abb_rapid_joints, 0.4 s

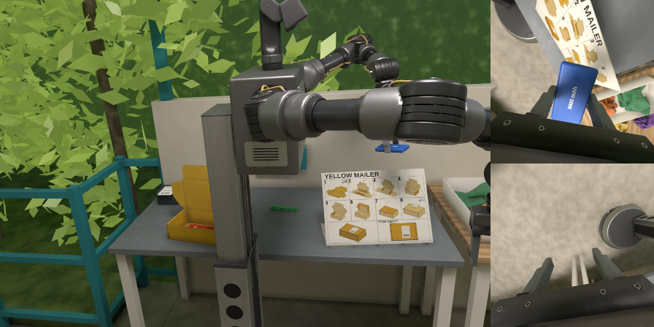R joints 101 40 -117 89 -70 9 58, 556 -357 1124, 1 0 -100, -99 17 -1, 72. L joints 113 46 -117 130 -71 -2 137, 437 298 1183, 14 0 -99, 57 82 8, 57. Torso joints 948. Base. Camera 207 -1135 1624, -22 92 -33, 98 20 -8
T_ROB_R: MoveAbsJ [101.2,40.4,-116.9,89.0,-70.3,8.9,57.8], vmax, fine, tool0;
T_ROB_R: g_MoveTo 72.2;
T_ROB_L: MoveAbsJ [113.3,45.9,-116.9,130.5,-70.9,-1.8,137.0], vmax, fine, tool0;
T_ROB_L: g_MoveTo 57.1;
Set_torso [947.6];
Set_base [0.0,0.0,0.0];

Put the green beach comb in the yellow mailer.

T_ROB_R: MoveAbsJ [100.8,39.7,-117.1,87.4,-70.1,9.4,57.1], vmax, fine, tool0;
T_ROB_L: MoveAbsJ [112.9,45.6,-116.9,129.2,-70.8,-1.5,136.0], vmax, fine, tool0;
T_ROB_L: g_MoveTo 47.3;
Set_base [-64.9,0.0,0.0];
